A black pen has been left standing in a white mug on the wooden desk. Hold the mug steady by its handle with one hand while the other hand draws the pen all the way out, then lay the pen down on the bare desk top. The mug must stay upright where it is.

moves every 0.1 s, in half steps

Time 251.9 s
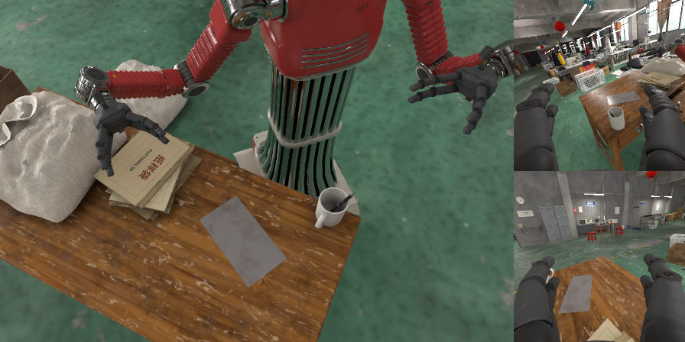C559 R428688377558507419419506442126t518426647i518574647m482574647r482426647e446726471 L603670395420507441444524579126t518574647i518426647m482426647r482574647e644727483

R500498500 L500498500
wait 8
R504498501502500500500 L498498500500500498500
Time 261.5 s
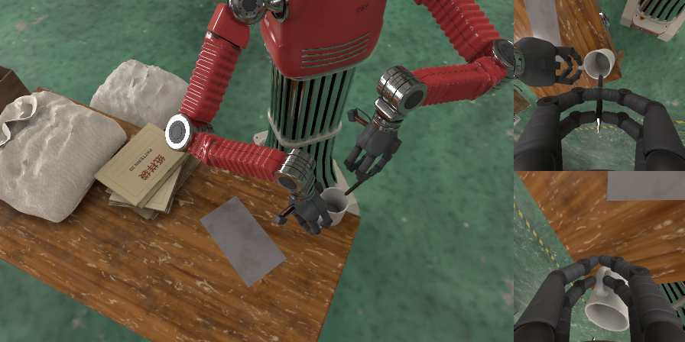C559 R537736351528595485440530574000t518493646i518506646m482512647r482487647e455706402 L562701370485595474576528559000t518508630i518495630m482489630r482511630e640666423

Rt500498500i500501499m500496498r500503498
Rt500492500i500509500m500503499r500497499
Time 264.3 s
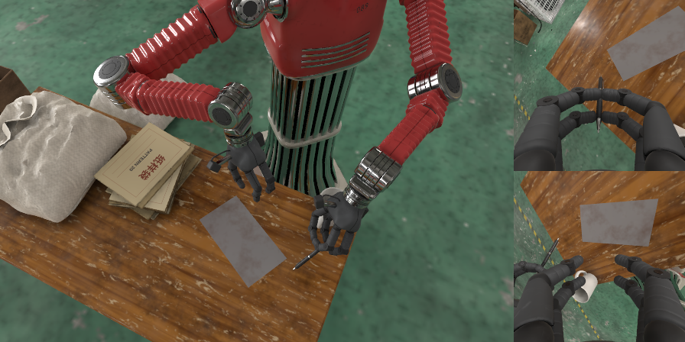C559 R498706363520594472441534574045t518469647i518530647m482531647r482470647e417673417 L535718330456581461478533592000t518508630i518495630m482489630r482511630e609680419

L487538477509474525500
L487540481509474525500
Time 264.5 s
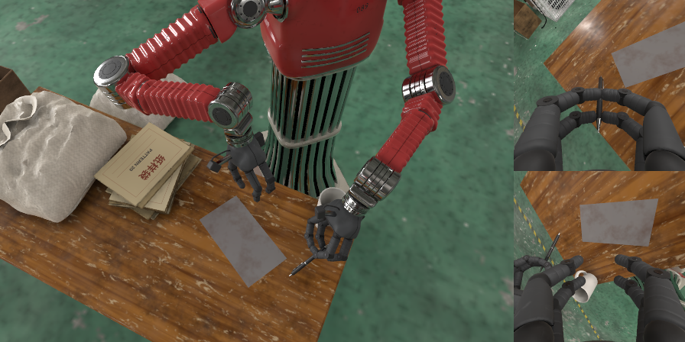C559 R498706363520594472441534574045t518469647i518530647m482531647r482470647e417673417 L534722328453578460467526591000t518508630i518495630m482489630r482511630e607682420

L490540485509474525500
L492540487511474525500
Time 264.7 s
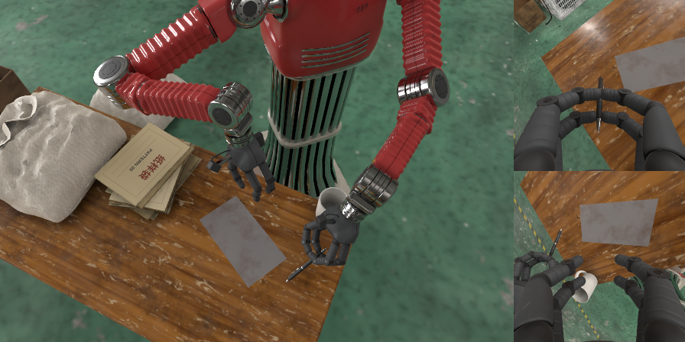C559 R498706363520594472441534574045t518469647i518530647m482531647r482470647e417673417 L533727326450576458456519588000t518508630i518495630m482489630r482511630e605685421

R500496502 L495538491511476523500
L497536494511478523500
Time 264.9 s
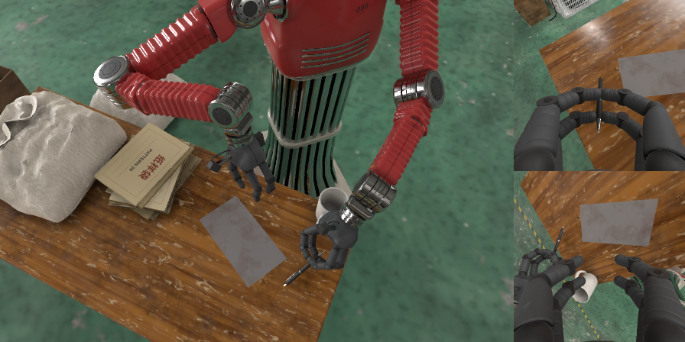C559 R498706363520594472441534574045t518469647i518530647m482531647r482470647e417673417 L532731325447573457447511584000t518508630i518495630m482489630r482511630e603687422

L501530496509482521500
L502530500508484517500
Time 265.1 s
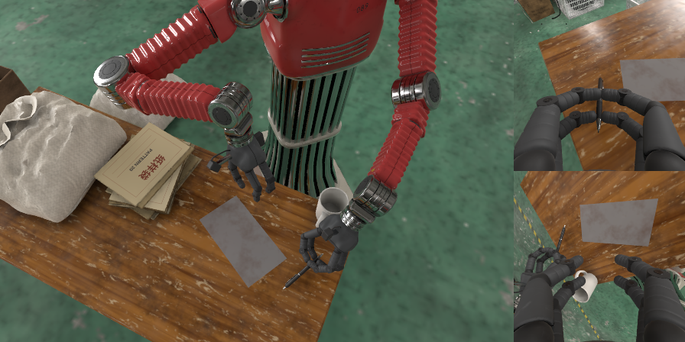C559 R498706363520594472441534574045t518469647i518530647m482531647r482470647e417673417 L532735324444571456441504581000t518508630i518495630m482489630r482511630e602690423

L504534503506490511500
L509542507503494506500
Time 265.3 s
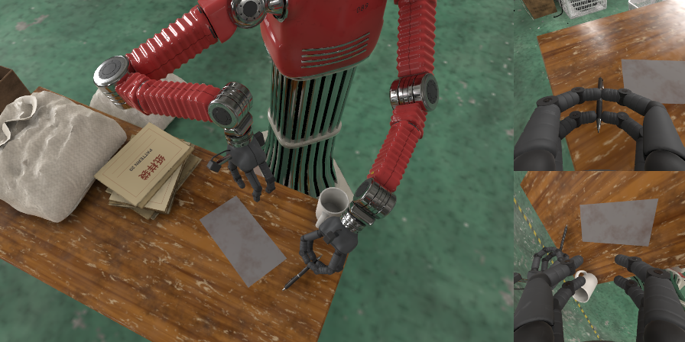C559 R498706363520594472441534574045t518469647i518530647m482531647r482470647e417673417 L533739325443570456439500579000t518508630i518495630m482489630r482511630e602692424

L513546510
L514548512
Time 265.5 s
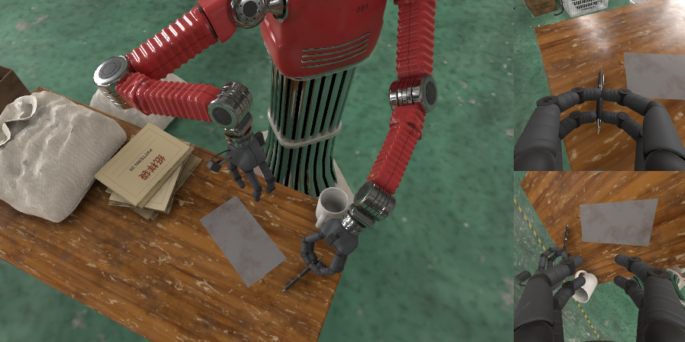C559 R498706363520594472441534574045t518469647i518530647m482531647r482470647e417673417 L534744326443570456438500579000t518508630i518495630m482489630r482511630e602694426

L509542509
L505536507
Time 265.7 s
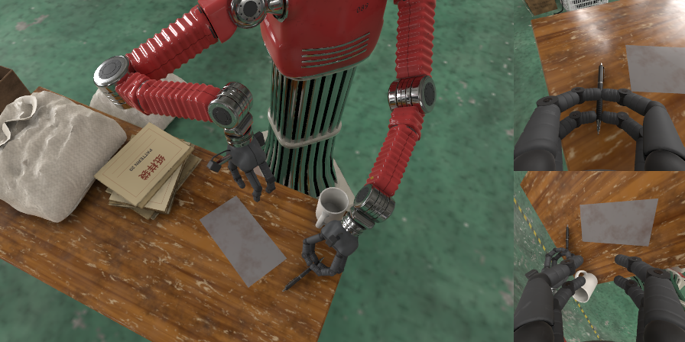C559 R498706363520594472441534574045t518469647i518530647m482531647r482470647e417673417 L535749326443569456438500579000t518508630i518495630m482489630r482511630e602696427

L503526506
L503518504
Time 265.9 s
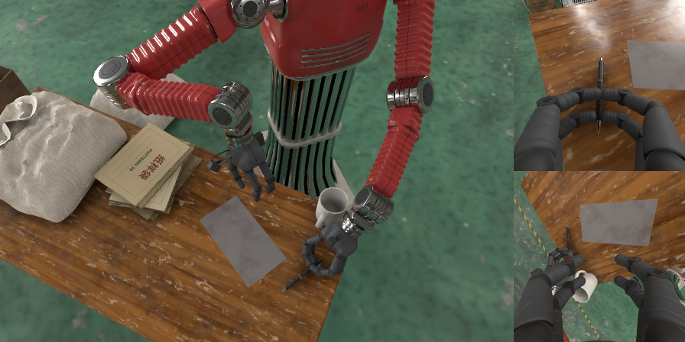C559 R498706363520594472441534574045t518469647i518530647m482531647r482470647e417673417 L536751327443569456438500579000t518508630i518495630m482489630r482511630e602697427

hold
hold
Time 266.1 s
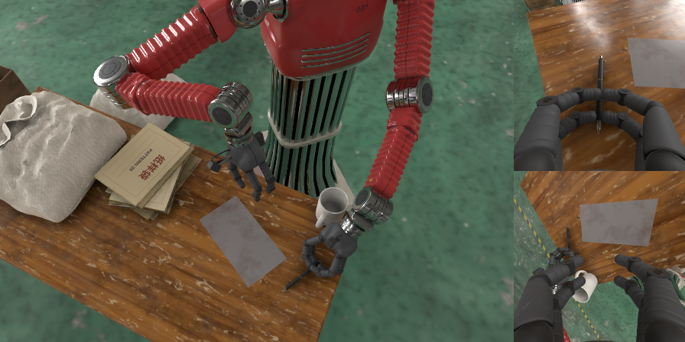C559 R498706363520594472441534574045t518469647i518530647m482531647r482470647e417673417 L536752327443569456438500579000t518508630i518495630m482489630r482511630e601697427

hold
Lt500499500i500501499
Lt500502500i500498499m500501499r500499499
Lt500506500i500492500m500498500r500503500
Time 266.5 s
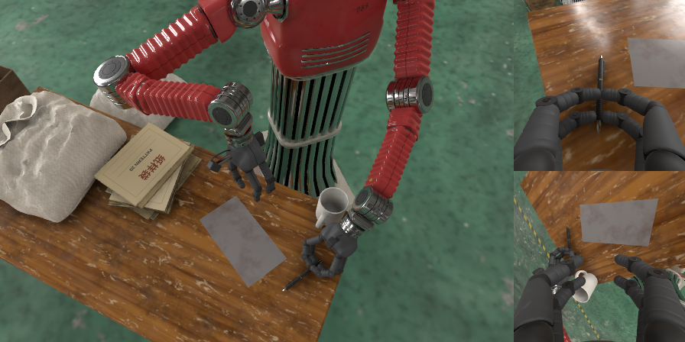C559 R498706363520594472441534574045t518469647i518530647m482531647r482470647e417673417 L536752327443569456438500579000t518509630i518494630m482489630r482511630e601697427

Lt500509500i500488500m500495500r500505500
Li500490501r500505500
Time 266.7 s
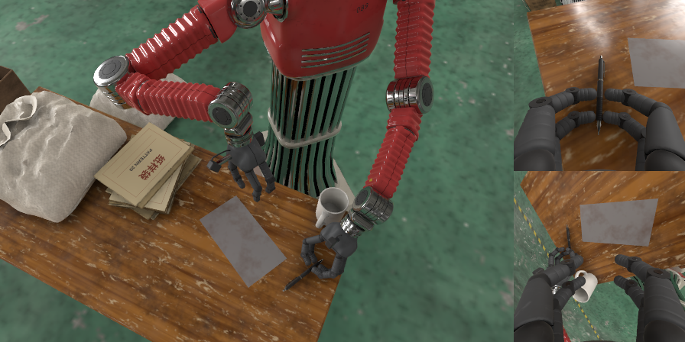C559 R498706363520594472441534574045t518469647i518530647m482531647r482470647e417673417 L536752327443569456438500579013t518515630i518487630m482486630r482514630e601697427

Lt500503500
L500496502r500501500
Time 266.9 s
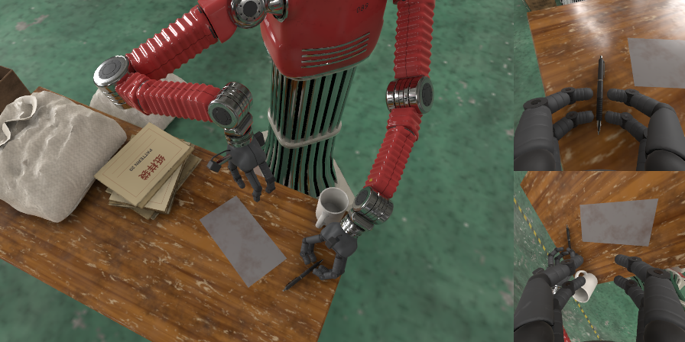C559 R498706363520594472441534574045t518469647i518530647m482531647r482470647e417673417 L536752327443569456438500579017t518517630i518483630m482484630r482516630e601697427

L503484504t500501500i500498500m500498500r500502500
L507468507502500498500
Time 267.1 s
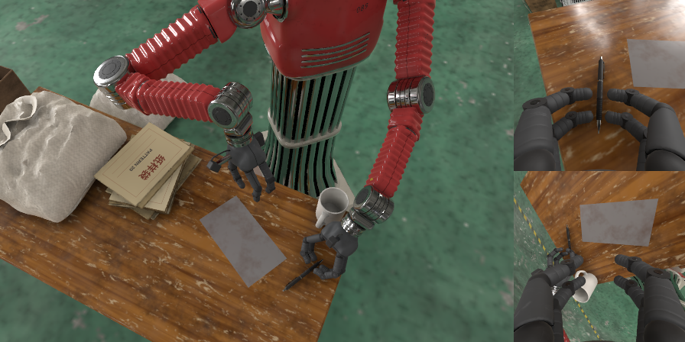C559 R498706363520594472441534574045t518469647i518530647m482531647r482470647e417673417 L536750327444570456438500579019t518517630i518483631m482484630r482517630e602697427

L516446512505500493500t500504500i500496500m500495500r500505500e530498498
L526428517510500487500t500507500i500493500m500492500r500507500
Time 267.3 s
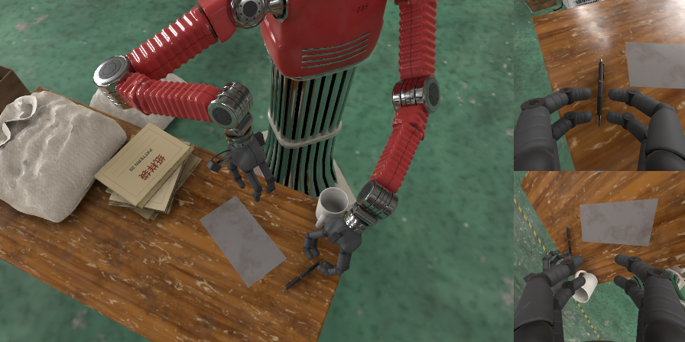C559 R498706363520594472441534574045t518469647i518530647m482531647r482470647e417673417 L538745329446572457438500579023t518520630i518481631m482481630r482519630e606697427

L537414523514500482500t500510501i500491500m500490500r500510500
L548404528516500480500t500508501i500492500m500491500r500509500
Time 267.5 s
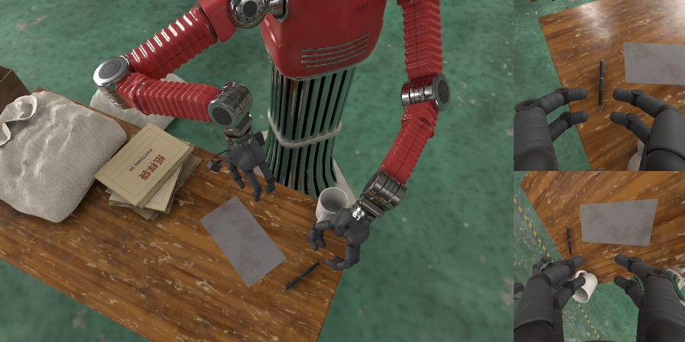C559 R498706363520594472441534574045t518469647i518530647m482531647r482470647e417673417 L543735331451578461438501578035t518526631i518475631m482475630r482525630e611694426

L553410531516502482500
L552416529512502486500i500497500
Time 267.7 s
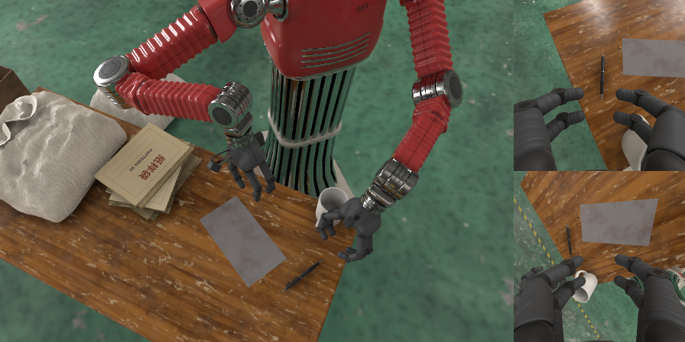C559 R498706363520594472441534574045t518469647i518530647m482531647r482470647e417673417 L548727334456583465438501579041t518529631i518472631m482471631r482529630e616690424

L544432525509500493500
L533450520505500495500e528488500
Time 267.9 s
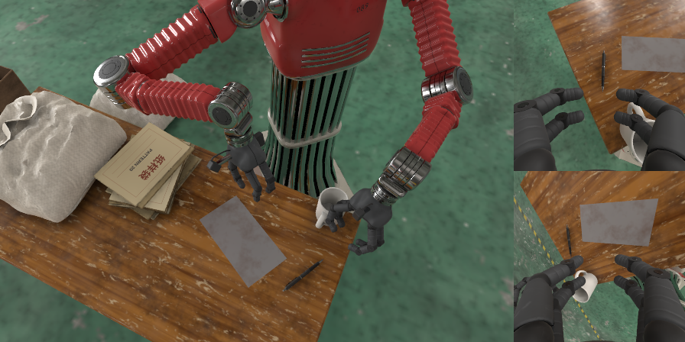C559 R498706363520594472441534574045t518469647i518530647m482531647r482470647e417673417 L553720337458584467438500578042t518529631i518471631m482471631r482529630e621687424

L518474512
hold
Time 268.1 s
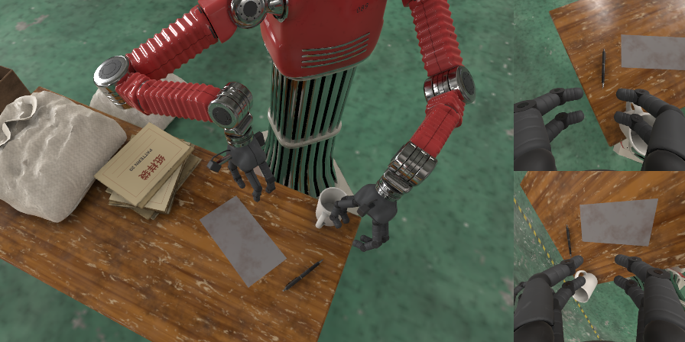C559 R498706363520594473441534574045t518469647i518530647m482531647r482470647e417673417 L554719338459585467438500579042t518529631i518471631m482471631r482529630e623687424

L500496502
hold
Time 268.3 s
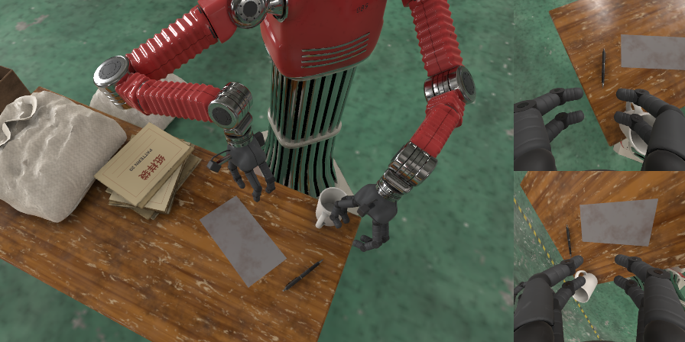C559 R498706363520594472441534574045t518469647i518530647m482531647r482470647e417673417 L554718338458585468438500579042t518529631i518471631m482471631r482529630e623687424

hold
hold
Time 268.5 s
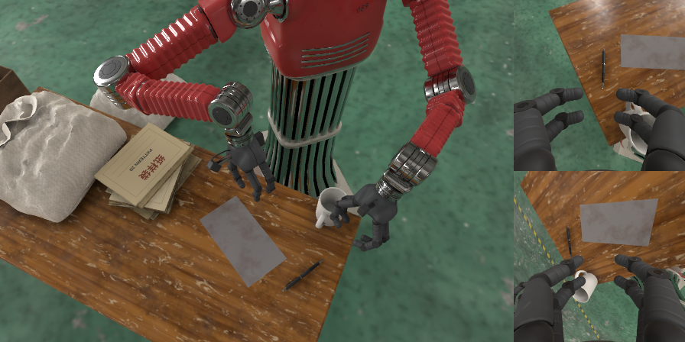C559 R498706363520594472441534574045t518469647i518530647m482531647r482470647e417673417 L554718338458585468438500579042t518529631i518471631m482471631r482529630e623687424

hold
hold
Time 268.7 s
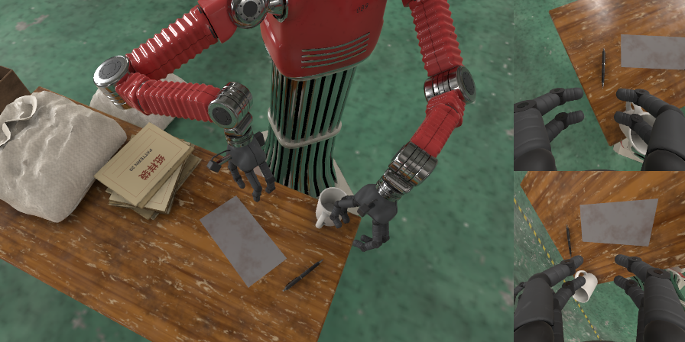C559 R498706363520594472441534574045t518469647i518530647m482531647r482470647e417673417 L554718338458585468438500579042t518529631i518471631m482471631r482529630e623687424

hold
hold
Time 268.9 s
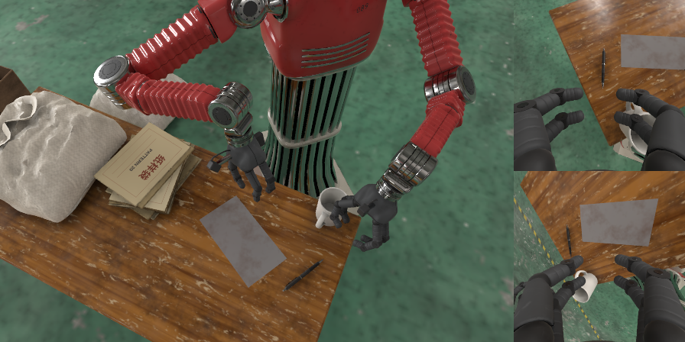C559 R498706363520594472441534574045t518469647i518530647m482531647r482470647e417673417 L554718338458585468438500579042t518529631i518471631m482471631r482529630e623687424

done
